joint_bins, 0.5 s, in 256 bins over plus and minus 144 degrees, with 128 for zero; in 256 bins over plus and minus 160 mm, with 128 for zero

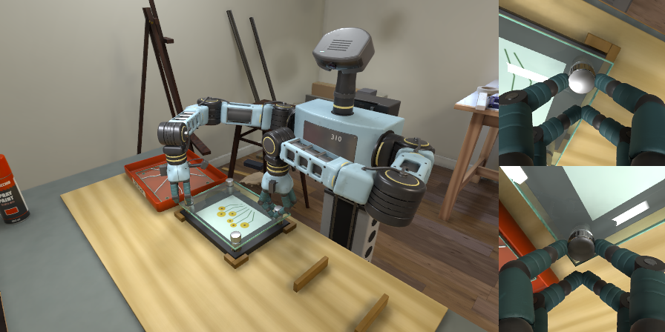R joints 99 49 -92 91 -84 95 161, 514 -247 83, 0 0 -100, 50 87 0, 21, tips 18 -19 131, 19 18 131, -19 6 127, -19 -5 127. L joints 97 21 -85 114 -81 94 -154, 347 3 84, 0 0 -100, -39 92 -1, 21, tips 19 19 130, 19 -19 131, -19 -6 126, -19 5 126. Torso joints 725. Base. Camera 871 495 613, -58 -67 -47, -75 66 -2

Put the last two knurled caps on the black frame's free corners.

128 128 128 128 128 128 128 15 128 128 128 128 128 128 128 128 128 128 128 128 128 128 128 128 128 128 127 16 128 128 128 128 128 128 128 128 128 128 128 128 128 128 128 128
